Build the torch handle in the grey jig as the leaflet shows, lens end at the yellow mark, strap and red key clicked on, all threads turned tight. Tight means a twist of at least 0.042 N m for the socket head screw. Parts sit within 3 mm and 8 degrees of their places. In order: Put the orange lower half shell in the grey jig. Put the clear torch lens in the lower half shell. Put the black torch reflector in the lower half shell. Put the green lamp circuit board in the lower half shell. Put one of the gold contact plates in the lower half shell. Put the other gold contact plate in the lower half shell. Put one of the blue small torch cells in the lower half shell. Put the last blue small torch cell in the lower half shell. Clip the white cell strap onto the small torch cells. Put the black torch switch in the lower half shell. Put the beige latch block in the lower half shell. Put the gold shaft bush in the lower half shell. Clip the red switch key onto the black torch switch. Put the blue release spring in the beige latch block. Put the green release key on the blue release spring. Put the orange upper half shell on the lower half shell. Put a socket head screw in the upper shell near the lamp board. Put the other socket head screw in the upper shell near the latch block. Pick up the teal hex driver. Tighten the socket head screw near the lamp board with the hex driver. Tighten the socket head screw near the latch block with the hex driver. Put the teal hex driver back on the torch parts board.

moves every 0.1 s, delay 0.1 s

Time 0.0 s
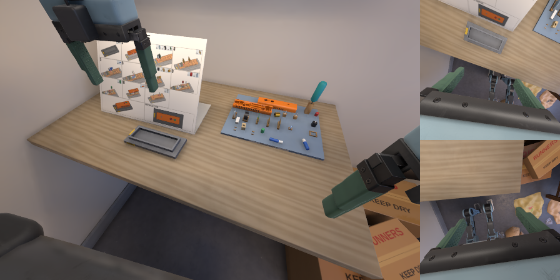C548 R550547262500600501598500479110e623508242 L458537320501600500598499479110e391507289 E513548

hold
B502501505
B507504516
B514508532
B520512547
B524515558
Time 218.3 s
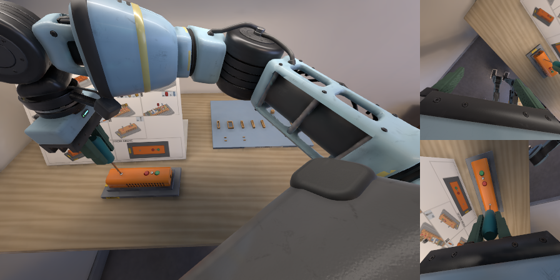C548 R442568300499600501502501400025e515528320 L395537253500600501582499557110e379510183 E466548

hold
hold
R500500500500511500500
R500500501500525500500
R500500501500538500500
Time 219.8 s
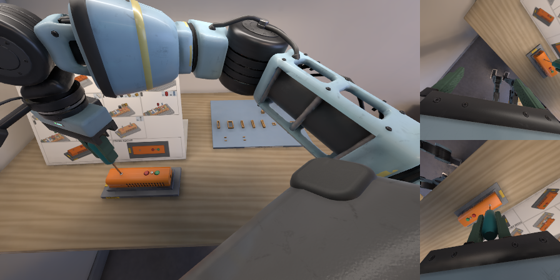C548 R443568300500600501409499542025e516525320 L395537253500600501582499557110e379510183 E466548

R500500500500552500500
R500500500500552500500
R500500500500551500500e501495499
R500500500500552500500
R500500500500551500500
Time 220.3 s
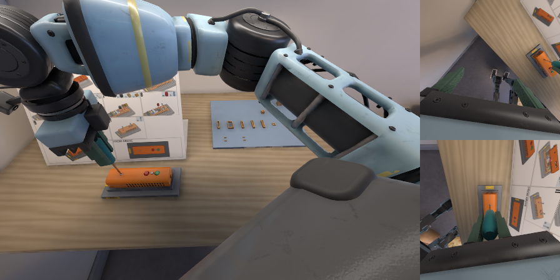C548 R443568300500600501484499599025e516523320 L395537253500600501582499557110e379510183 E466548

R500500500500551500500e501494499
R500500500500551500500
R500500500500552500500
R500500500500552500500e502493499
R500500500500551500500
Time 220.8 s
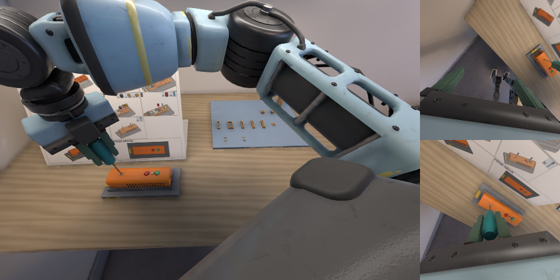C548 R442569300500600501574499567025e516521319 L395537253500600501582499557110e379511183 E466548

R500500500500551500500
R500500501500552500500e500493498
R500500501500552500500
R500500500500552500500
R500500500500551500500e502491498
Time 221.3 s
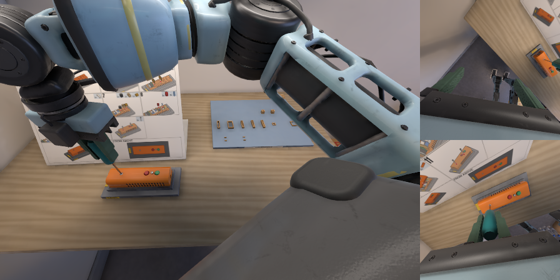C548 R442568300500600500597500475025e517517318 L395537253500600501582499557110e379510183 E466548

R500500500501551500500
R500500500501544500500
R500500501500511500500
R500499501500477500500e500503501
R500499501500470500500
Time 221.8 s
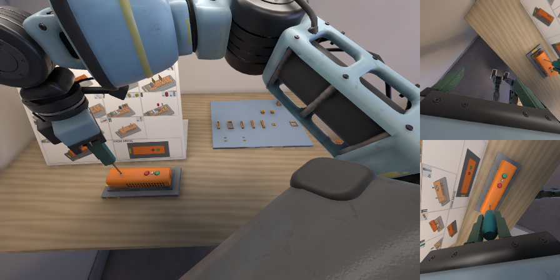C548 R442568300500600501569501428025e517514318 L395537253500600501582499557110e379510183 E466548

R500498500500478500500
R500496500501482500500
R500495500501481500500
R500497499500469500500e500500500
R500499500500456500500
